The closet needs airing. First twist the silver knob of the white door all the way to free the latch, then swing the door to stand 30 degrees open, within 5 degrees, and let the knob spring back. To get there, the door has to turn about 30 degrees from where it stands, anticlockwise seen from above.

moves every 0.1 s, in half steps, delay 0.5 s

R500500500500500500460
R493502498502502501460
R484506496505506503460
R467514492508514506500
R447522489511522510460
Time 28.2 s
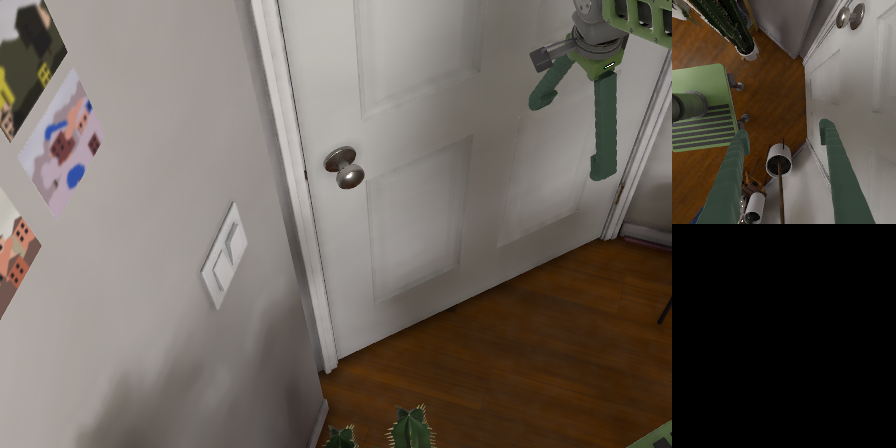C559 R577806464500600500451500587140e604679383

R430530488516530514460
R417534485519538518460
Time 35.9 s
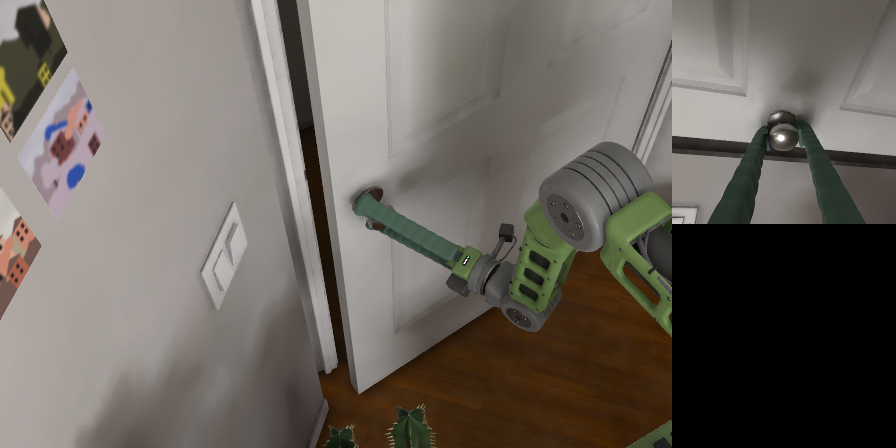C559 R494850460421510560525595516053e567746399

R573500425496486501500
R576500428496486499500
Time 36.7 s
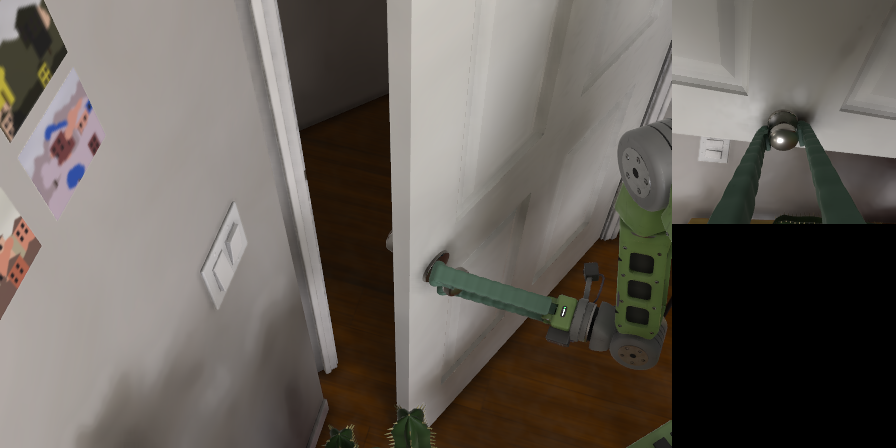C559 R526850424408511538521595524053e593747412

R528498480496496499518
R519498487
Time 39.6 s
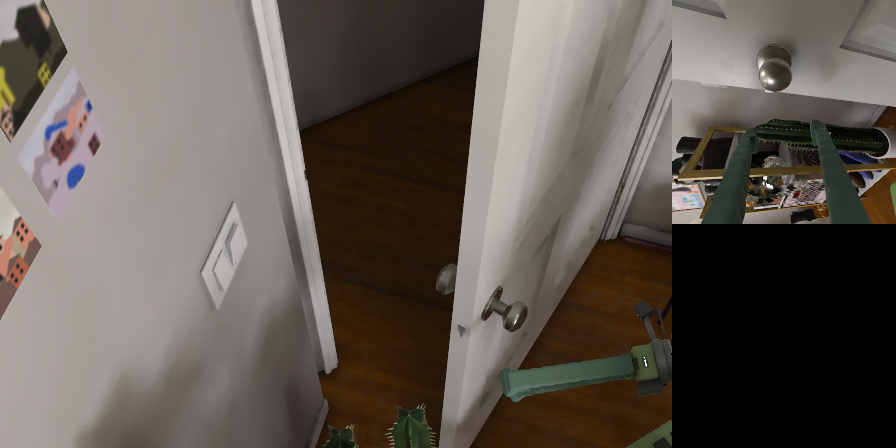C559 R549858380403522494520594527107e631748418

hold
hold
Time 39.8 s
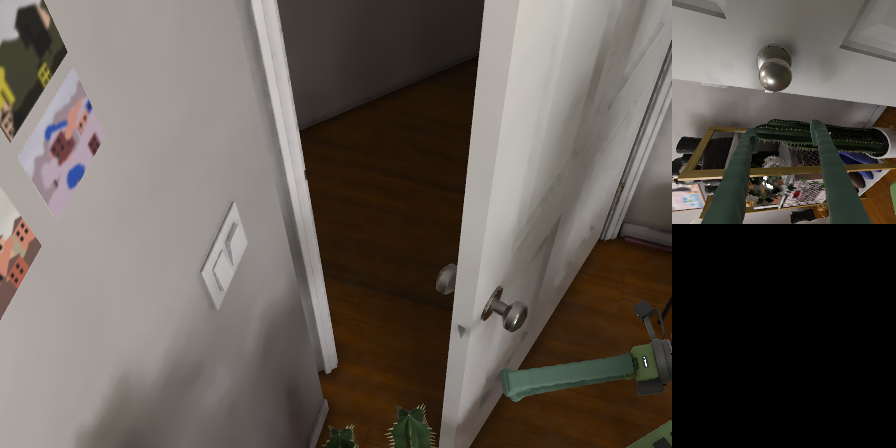C559 R549858380403522494520594527107e631748418

done
